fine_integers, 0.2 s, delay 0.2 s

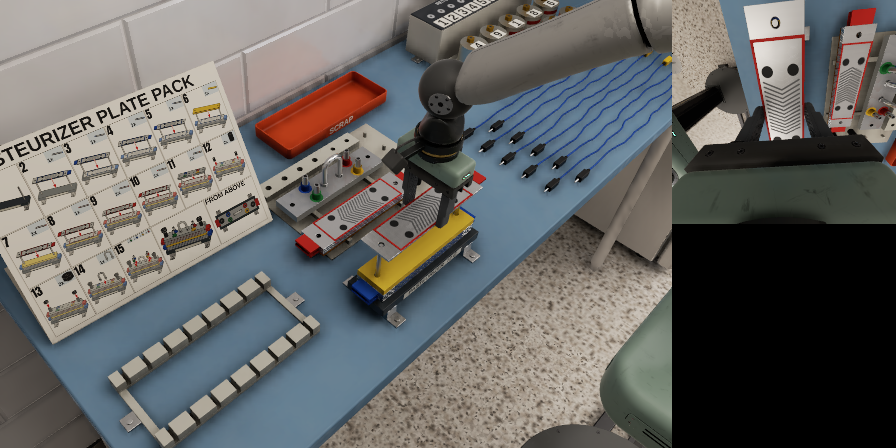R 476 217 1015, 0 -1 -100, 100 0 0, 57. Base. Camera 95 825 1724, 47 -50 -73, -70 -71 4
47617,21739,101481,22130,22235,-162,5720,0,0,0

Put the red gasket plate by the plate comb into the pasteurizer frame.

47596,21865,100251,22126,22239,-141,4717,-2,-20,0
